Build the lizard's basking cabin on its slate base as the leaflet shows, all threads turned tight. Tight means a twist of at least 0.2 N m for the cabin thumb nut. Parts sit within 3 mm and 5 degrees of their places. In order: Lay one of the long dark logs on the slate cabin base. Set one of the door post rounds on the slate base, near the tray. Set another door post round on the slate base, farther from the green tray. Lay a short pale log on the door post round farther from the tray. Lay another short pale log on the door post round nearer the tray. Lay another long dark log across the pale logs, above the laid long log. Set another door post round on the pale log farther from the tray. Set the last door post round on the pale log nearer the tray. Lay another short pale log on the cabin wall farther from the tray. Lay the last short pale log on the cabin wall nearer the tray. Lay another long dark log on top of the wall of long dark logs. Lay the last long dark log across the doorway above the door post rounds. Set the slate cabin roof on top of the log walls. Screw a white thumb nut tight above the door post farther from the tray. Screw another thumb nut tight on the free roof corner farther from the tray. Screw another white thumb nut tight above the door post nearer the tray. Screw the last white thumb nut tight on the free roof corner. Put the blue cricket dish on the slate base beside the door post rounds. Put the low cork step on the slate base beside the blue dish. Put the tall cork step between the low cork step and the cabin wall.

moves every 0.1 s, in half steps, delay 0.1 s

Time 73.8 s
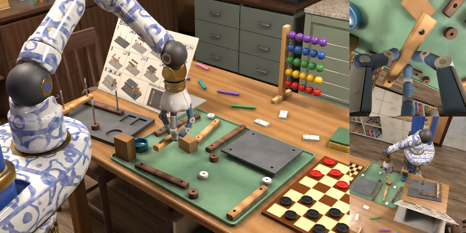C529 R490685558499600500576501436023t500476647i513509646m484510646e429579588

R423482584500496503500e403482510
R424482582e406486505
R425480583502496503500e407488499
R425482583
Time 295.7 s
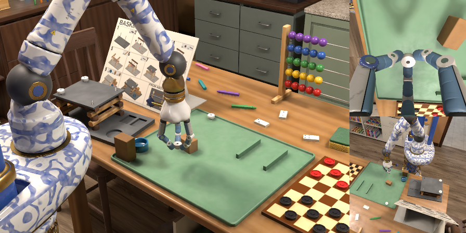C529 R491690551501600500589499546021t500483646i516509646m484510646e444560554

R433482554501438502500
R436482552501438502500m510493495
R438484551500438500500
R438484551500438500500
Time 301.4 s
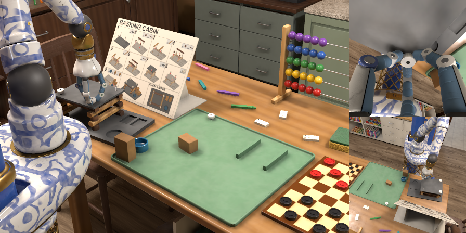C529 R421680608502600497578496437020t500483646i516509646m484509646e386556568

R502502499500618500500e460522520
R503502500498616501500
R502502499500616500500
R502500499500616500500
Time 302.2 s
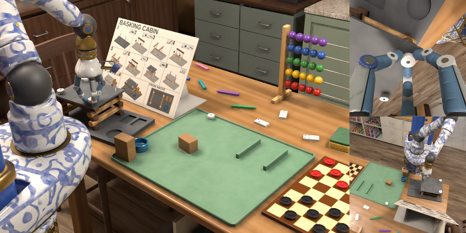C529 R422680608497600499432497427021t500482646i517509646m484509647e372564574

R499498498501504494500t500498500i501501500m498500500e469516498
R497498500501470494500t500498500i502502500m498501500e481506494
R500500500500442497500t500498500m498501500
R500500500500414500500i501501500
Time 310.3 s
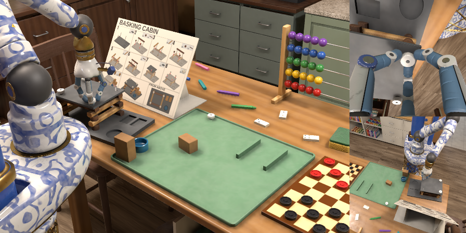C529 R421680608501600500421501439025t500480647i517510646m483511647e367567574

R500500500500426500500t500498500i502501500m498501500
R502500499500402500500m497502500
R502498499500388500500t500499500m498501500
R500498500500386500500
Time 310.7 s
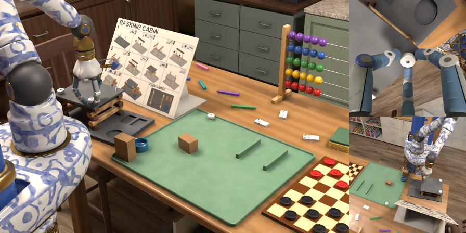C529 R422680608500600500468500405029t500478647i519511646m480512647e372563572

R500500500500384500500
R500500500500384500500
R500498500500384500500
R500498500500384500500
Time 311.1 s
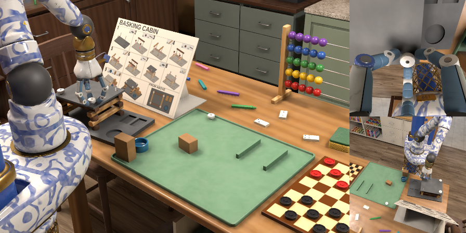C529 R422680608500600500549500413030t500477647i520511646m480512647e382557569

R500500500500384500500
R500500500500384500500
R500498500500384500500
R499498498500384500500e528492491
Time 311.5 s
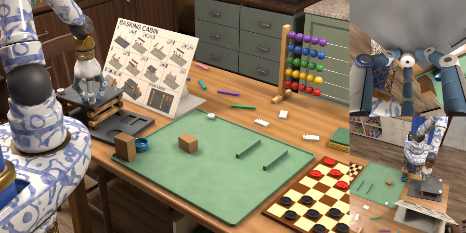C529 R421680608501600500598499480030t500477647i520511646m480512647e390554567

R500500500498386501500
R500500500498384501500
R500500500500386500500
R500498500500384500500
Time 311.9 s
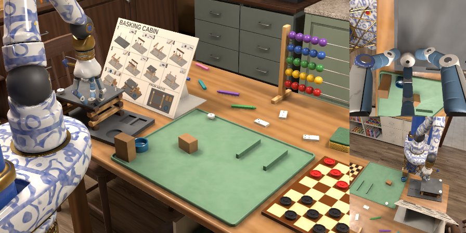C529 R421680608500600500580500560030t500477647i520511646m480512647e396552565

R500500500500384500500
R500500500498384501500
R500500500498382501500
R500498500500382500500
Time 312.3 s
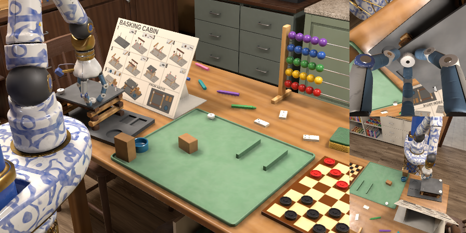C529 R421680608500600500508500600030t500477647i520511646m480512647e402551563

R500500500501386502500
R502500499500386500500
R500500500500384500500e516500495
R500498500500384500500
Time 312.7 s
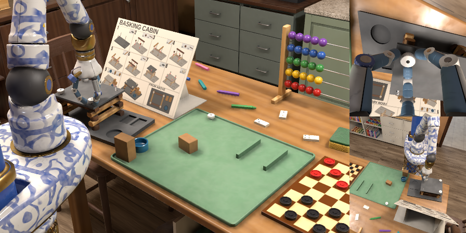C529 R421680608500600500431500572030t500477647i520511646m480512647e408551562

R500498500500384500500
R500500500500384500500
R500500500500384500500
R500500500500386500500
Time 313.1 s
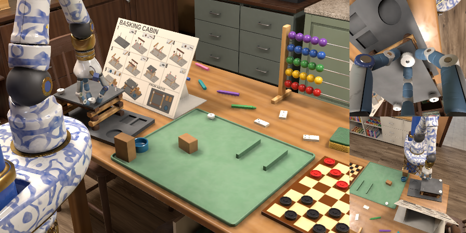C529 R421680608500600500400500495030t500477647i520511646m480512647e412551561

R500500500500386500500
R500500500500384500500
R500500500500394500500
R502500499500414500500
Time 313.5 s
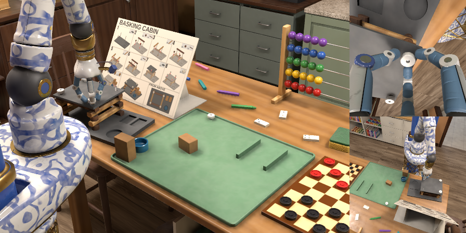C529 R421680608500600500437500423030t500477647i520511646m480512647e417551560

R500500500500440500500t500505500i496498501m505497500
R500498500500468500500
R500498500500488500500t500505500i496497500m505497499
Rt500503500i494497500m506497500
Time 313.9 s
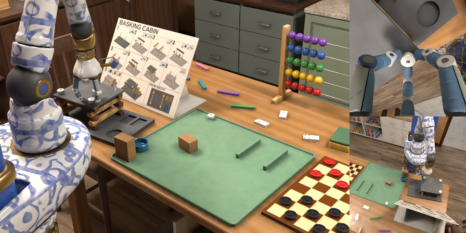C529 R421680608500600500469500405024t500481647i517510647m483510647e420552559

Rt500503499i495497498m505497498
Rt500506496i492495495m509495495
Rt500510495i488493492m512493492
R500500500500514500500i488493493m512493493
R500500500500538500500i489493494e484498502
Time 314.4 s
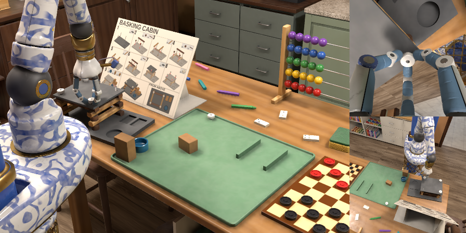C529 R421680608500600500469500405021t500482646i516509647m484509647e420552559

R500498500500568500500
R500498500500594500500
R500500500500612500500
R500498500500618500500
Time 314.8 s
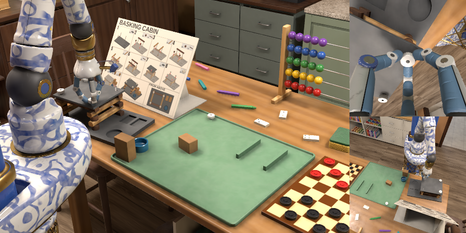C529 R421680608500600500424500435020t500482646i516509646m485509646e416551560

R500498500500618500500
R500498500500618500500
R500498500500620500500
R500498500500618500500i488495495m510492495
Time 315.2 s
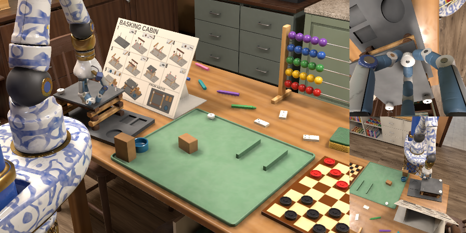C529 R421680608500600500400500504020t500482646i516508647m485509646e412551561

R500498500500618500500
R500500500500618500500e472500509
R500500500500618500500
R500498500500618500500
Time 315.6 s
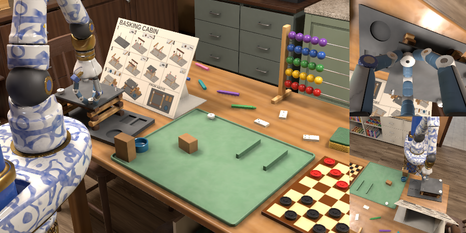C529 R421680608500600500438500579020t500482646i516509647m484509647e407551562

R500500500500618500500
R500500500500618500500
R500498500500618500500
R500498500500618500500
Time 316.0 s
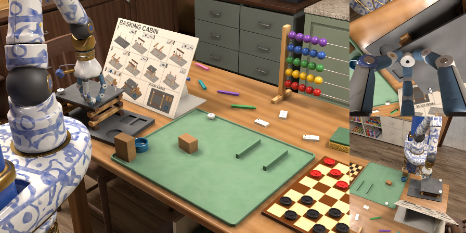C529 R421680608500600500519500598020t500482646i516509647m484509647e402552563

R500500500500618500500e467506509
R500500500500618500500
R500498500500618500500
R500498500500618500500
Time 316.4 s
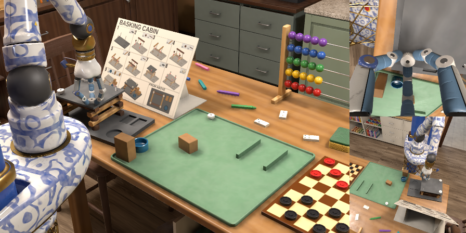C529 R421680608500600500587500550020t500482646i516509647m484509647e396553565

R500500500500618500500
R500500500500618500500
R500498500500616500500
R500498500499618498500e454516512
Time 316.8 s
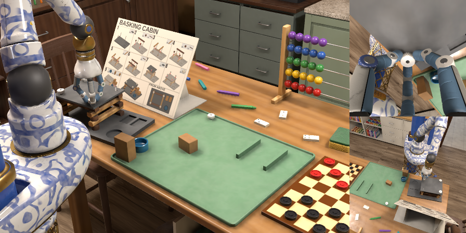C529 R421680608500600500594500467020t500482646i516509647m484509647e390554567

R500500500499618498500
R500500500500616500500
R502498499500618500500
R500498500499618498500
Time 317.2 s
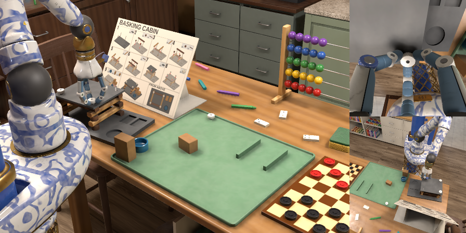C529 R421680608500600500537500407020t500482646i516509647m484509647e381558570

R500500500499620498500
R500498500500618500500e449532515
R500498500500606500500t500504498i494497497m506496497
R500500500500586500500t500499500i499500500m500499500
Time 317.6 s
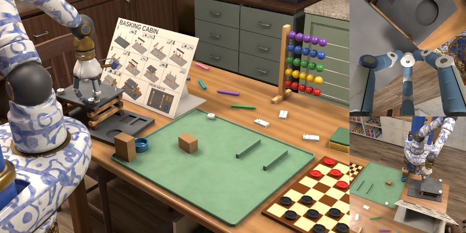C529 R421680608500600500453500412020t500482646i516509647m484509647e371564573

R500498500500556500500i500501500m499500500
R500498500500522500500t500499500i501501500m498500500
R500500500500486500500t500498500i501501500m498501500
R502500499500456500500t500497500i502501500m497501500
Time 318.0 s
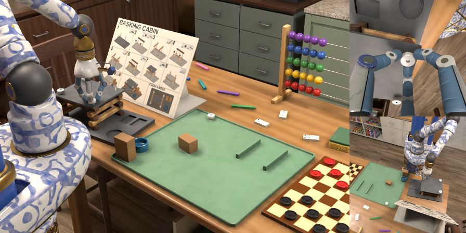C529 R421680608500600500421500439024t500480647i518510648m483510647e366567574

R500500497500428500500t500497500i503502499m497502500
R500500500500404500500
R500500500500388500500
R500498500500382500500
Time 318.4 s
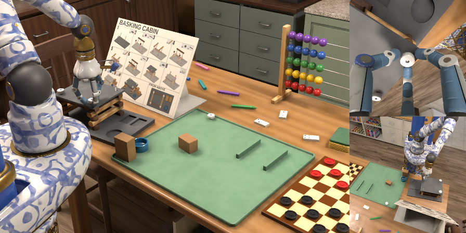C529 R421680608500600500457500410030t500477647i520512647m480511647e372563573

R500498500500382500500
R500498500500384500500
R500500500500386500500m500500499
R502500499500384500500
